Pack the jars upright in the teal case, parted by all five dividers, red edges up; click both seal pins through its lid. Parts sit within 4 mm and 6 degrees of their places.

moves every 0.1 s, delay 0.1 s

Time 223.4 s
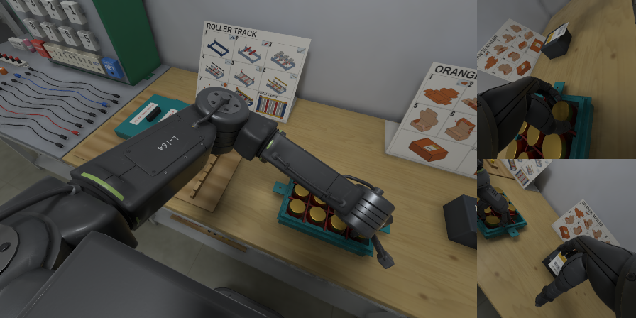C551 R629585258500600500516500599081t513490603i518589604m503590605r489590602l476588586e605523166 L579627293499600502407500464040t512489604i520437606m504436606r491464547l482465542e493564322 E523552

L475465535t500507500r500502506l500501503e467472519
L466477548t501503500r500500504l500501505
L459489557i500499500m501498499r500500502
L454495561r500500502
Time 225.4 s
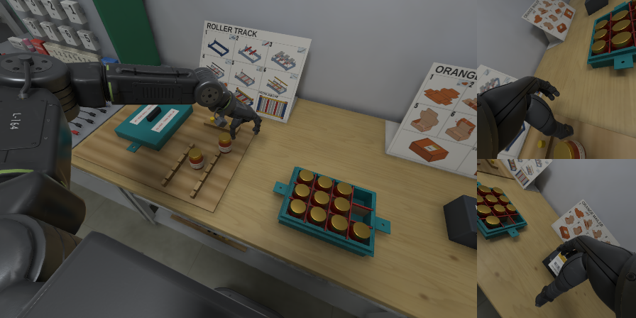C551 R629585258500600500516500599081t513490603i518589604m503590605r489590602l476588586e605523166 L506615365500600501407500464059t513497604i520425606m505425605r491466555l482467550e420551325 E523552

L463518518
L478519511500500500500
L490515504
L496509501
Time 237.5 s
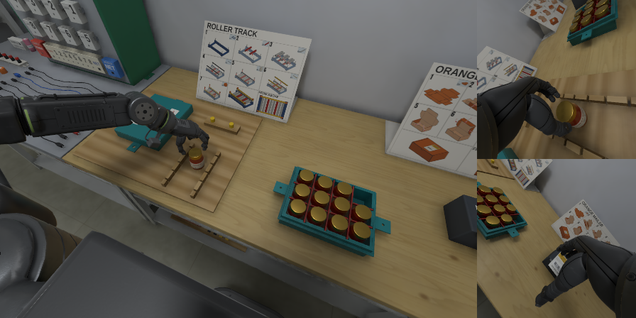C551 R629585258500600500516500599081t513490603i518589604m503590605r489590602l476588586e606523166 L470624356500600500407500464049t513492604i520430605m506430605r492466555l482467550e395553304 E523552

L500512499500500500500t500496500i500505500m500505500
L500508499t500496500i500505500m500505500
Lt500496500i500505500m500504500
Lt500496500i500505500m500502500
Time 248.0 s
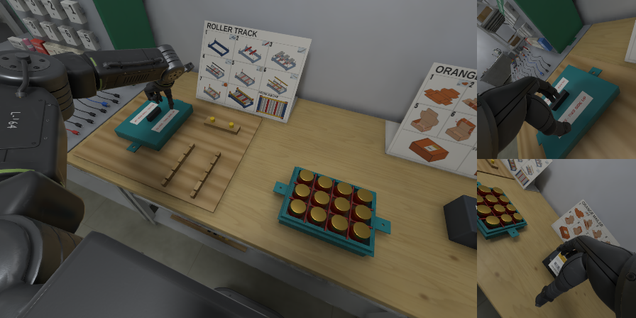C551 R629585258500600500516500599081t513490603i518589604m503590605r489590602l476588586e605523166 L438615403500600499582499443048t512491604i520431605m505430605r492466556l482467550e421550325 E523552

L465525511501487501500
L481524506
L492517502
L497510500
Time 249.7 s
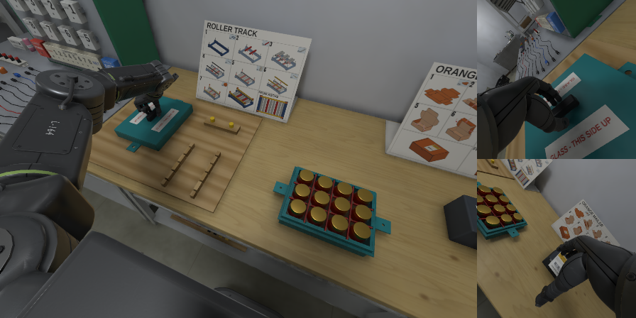C551 R629585257500600500516500599081t513490603i518589604m503590605r489590602l476588586e605523165 L424630407500600500591500459030t513483604i520440605m505440605r492466556l482467550e429559328 E523552

Lt500496500i500505500m500505500
Lt500496500i500505500m500505500
Lt500496500i500505500m500505500
Lt500496500i500505500m500506500
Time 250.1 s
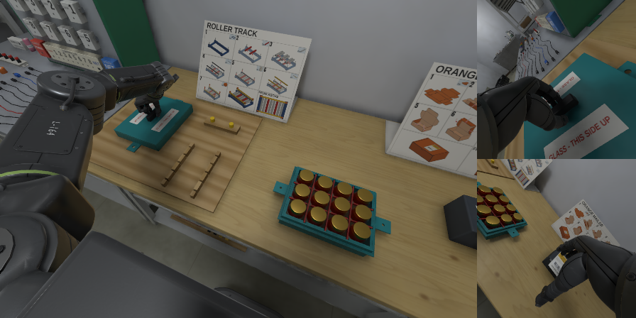C551 R629585257500600500516500599081t513490603i518589604m503590605r489590602l476588586e605523165 L425631407500600500591500459020t513478604i520446605m505446606r492466556l482467550e429559328 E523552

Lt500496500i501500500m500506500
Lt500496500i500499500m500504500
Lt502479493i498511496m500510495r500500499l500500499
Lt505461478i496522490m499520487r500500497l501500498
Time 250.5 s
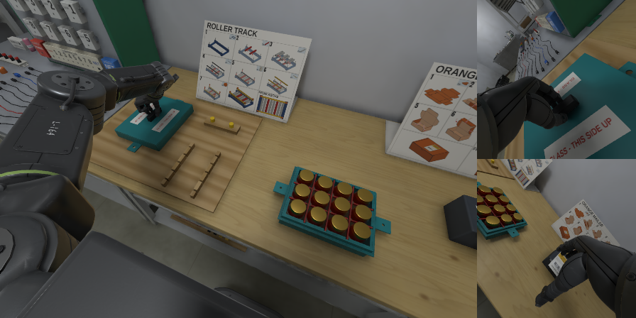C551 R629585258500600500516500599081t513490603i518589604m503590605r489590602l476588586e605523165 L425630407500600500591500459014t513476605i520448606m505450607r492466556l482467550e429559328 E523552

Lt509452461i495528484m498527479
Lt509453462m498526481l501499498
L499497499t509452461i494528484m498527480r500500498l501500498
L499487499t509453462r500500498
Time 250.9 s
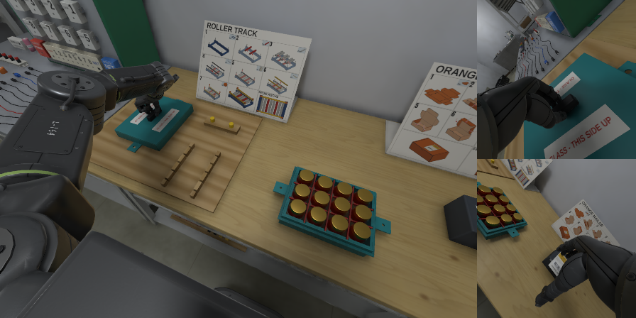C551 R629585257500600500516500599081t513490603i518589604m503590605r489590602l476588586e605523165 L425631407500600500591500458009t513473604i520451605m505451605r492466553l483467548e429559328 E523552

L499475499r500500498l500500498
L500459499
L500449498m498527481r500500498l500500498
Re501500501 L500448498e490474497
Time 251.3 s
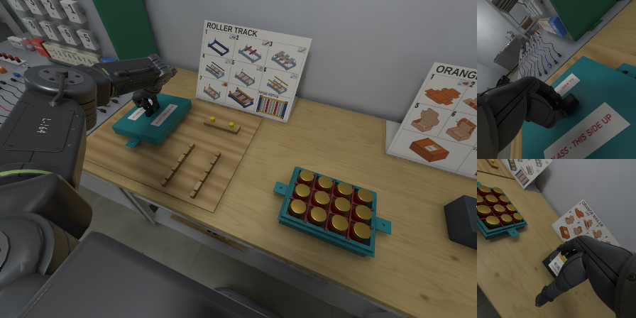C551 R629585257500600500516500599081t513490603i518589604m503590605r489590602l476588586e605523165 L424623407500600500591500459009t515472604i520450605m505451605r492466551l482467546e427557327 E523552

L500455498
L500470498r500499498l500499499
L500483499
hold
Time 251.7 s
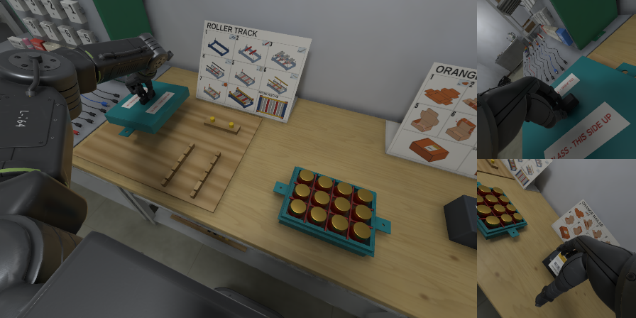C551 R629585257500600500516500599081t513490603i518589604m503590605r489590602l476588586e605523165 L425611407500600500591500458009t515472604i520450605m505451605r492466549l482467544e424550326 E523552

hold
hold
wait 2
Lt506453463i493529483r500499499l500499499
L501499498
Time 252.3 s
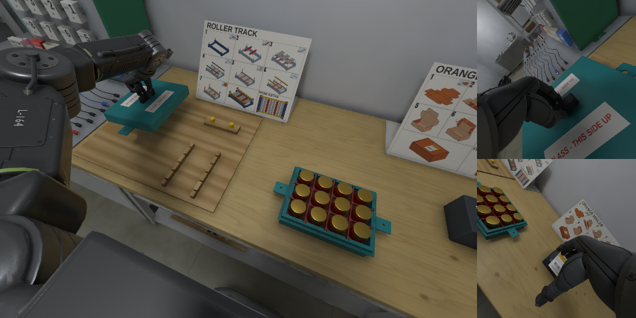C551 R629585257500600500516500599081t513490603i518589604m503590605r489590602l476588586e605523165 L425610407500600500591500459009t515472604i520450605m505451605r492465548l482466544e424549326 E523552

hold
hold
L500498498
hold
hold
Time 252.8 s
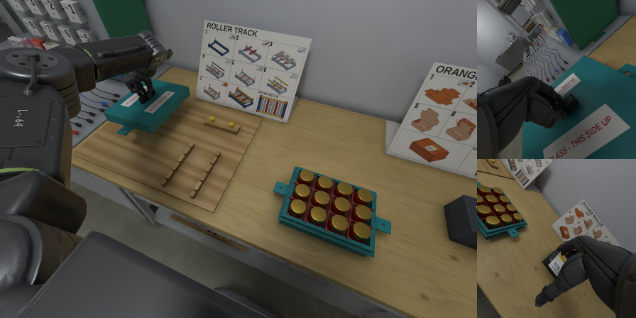C551 R629585257500600500516500599081t513490603i518589604m503590605r489590602l476588586e605523165 L425610407500600500591500459009t514472604i521451605m505451605r492465547l482465543e424549326 E523552

hold
L509498495500504500500
L518498491500509500500
L531498486501515500500
L541498482501520500500
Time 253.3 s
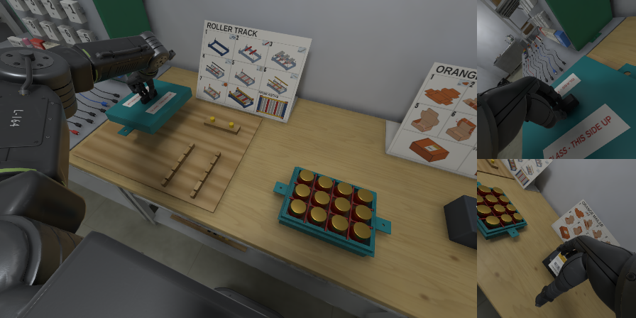C551 R629585257500600500516500599081t513490603i518589604m503590605r489590602l476588586e605523165 L428610406500600500589500454009t514472604i521451605m505451605r492465547l482465543e423549325 E523552

L549498478501523500500
L554498476501525500500e490493494
L557498474501526500500e492494495
L558499473500527499500e496493497
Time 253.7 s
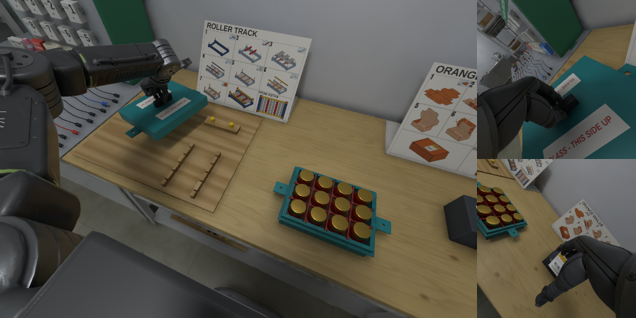C551 R629585257500600500516500599081t513490603i518589604m503590605r489590602l476588586e606523165 L442610400499600501576501435009t514472604i521451605m505451605r492465547l482465543e418547323 E523552

L559498472500528499500
L560499471500528499500
L562498470500528499500
L563498468500527499500
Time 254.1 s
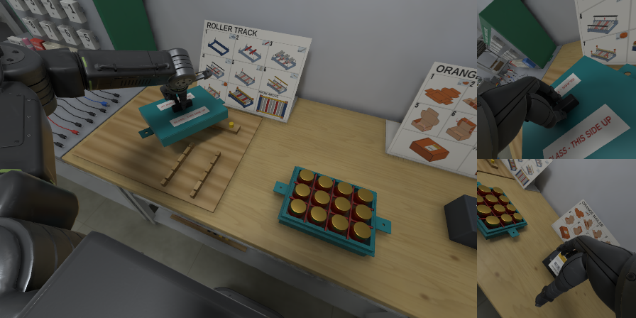C551 R629585257500600500516500599081t513490603i518589604m503590605r489590602l476588586e605523165 L460610392500600502554502416009t514472604i521451605m505451605r492465547l482465543e417545322 E523552

L564499467500527499500e512498507
L566499465501527499500e515495508
L567499463501527499500e519495510
L567499461501527499500e523496511
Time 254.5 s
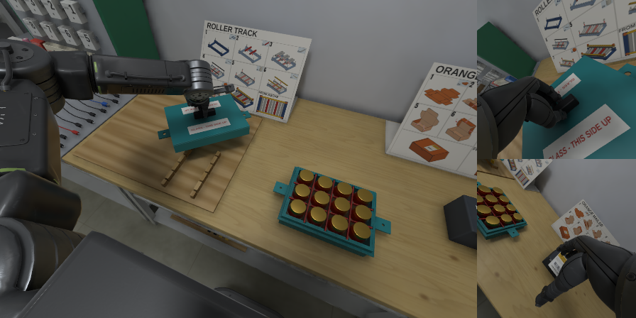C551 R629585258500600500516500599081t513490603i518589604m503590605r489590602l476588586e605523165 L479610382501600502528502404009t514472604i521451605m505451605r492465547l482465543e420545324 E523552

L568498459500526499500e526497512
L567498458500525500500e531498513
L567498457500523500500e536498514
Re501502500 L566499456500522499500e539498513
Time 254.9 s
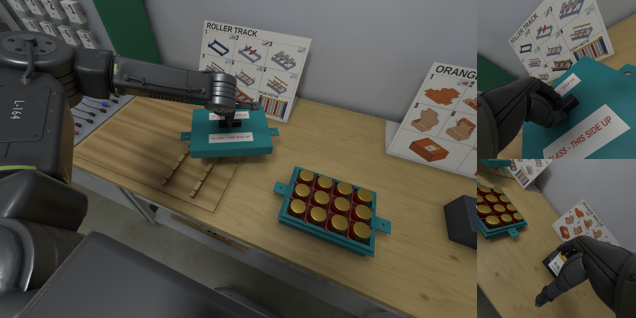C551 R629585258500600500516500599081t513490603i518589604m503590605r489590602l476588586e605523165 L500610369502600502502502400009t514472604i521451605m505451605r492465547l482465543e427544327 E523552

L565499454500520499500e542497512
L563499453500518499500
L562498451500515499500e552493509
L561498450500513499500e556488507
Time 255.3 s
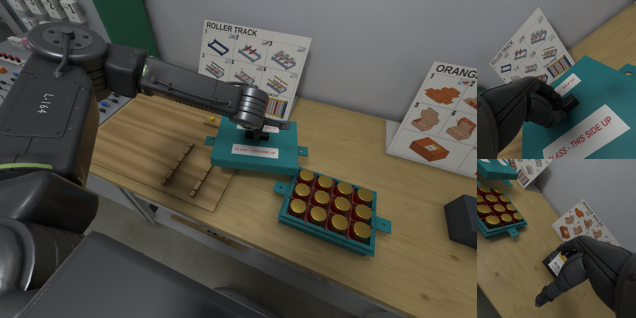C551 R629585257500600500516500599081t513490603i518589604m503590605r489590602l476588586e605523165 L520609356503600502481503402009t513472604i521451605m505451605r492465547l482465543e439543331 E523552

L560499448500511499500e563480503
L558499447500510499500e567480498
L558499446500509499500e571477492
L557499446500508500500e570483488
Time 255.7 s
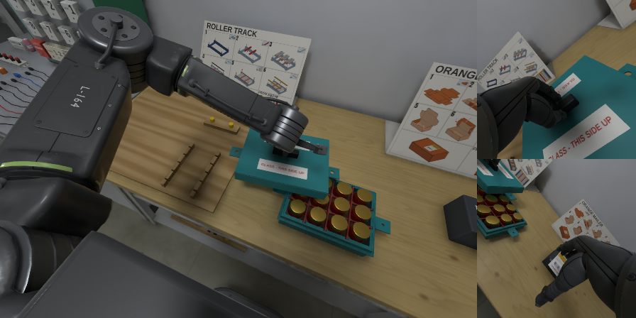C551 R629585257500600500516500599081t513490603i518589604m503590605r489590602l476588586e605523165 L538610340504600502469503405009t513472604i521451605m505451605r492465547l482465543e457539332 E523552

L557498446500508500500e568492485
L555499447500508499500i493529482r499499500e563500483
L551501451499508499500e555506483
L545504457499507499500e548509483
